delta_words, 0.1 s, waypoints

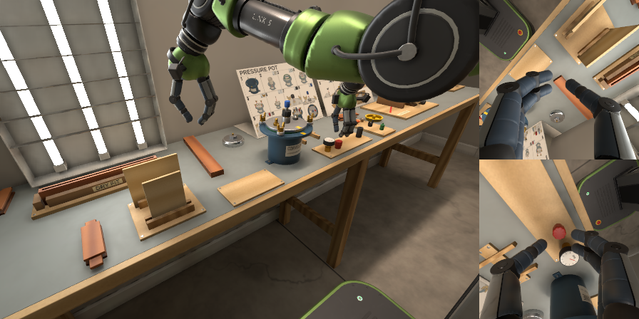R 359 349 795, 1 100 -7, 14 -7 -99, 35, tips 0 -27 145, 12 26 147, -12 26 146. L -112 185 534, 0 100 0, -97 0 25, 19, tips 0 18 145, 12 -18 147, -12 -17 147. Base. Camera 428, -2 50 87, 100 4 0

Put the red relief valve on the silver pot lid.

R down 37 near 1 close 1t500501500i500501499m500501500 L right 0 cw 1 close 1t500500500i500500500m500500500 B500500500
